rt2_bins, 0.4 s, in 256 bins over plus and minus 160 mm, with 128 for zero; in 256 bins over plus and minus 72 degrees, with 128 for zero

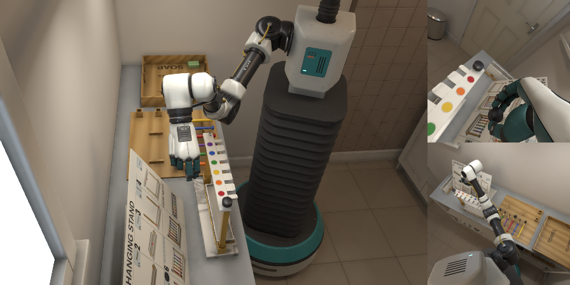R 623 -292 283, 1 1 -100, 89 45 1, 21, tips 15 29 124, 23 65 125, 6 65 125, -10 42 56, -22 42 51. Base. Camera 1276 -101 1016, -72 -15 -68, -25 97 6

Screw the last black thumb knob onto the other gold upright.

0 154 145 139 128 128 139 238 128 128 128 128 128 128 128 128 128 128 128 128 128 128 128 128 128 128
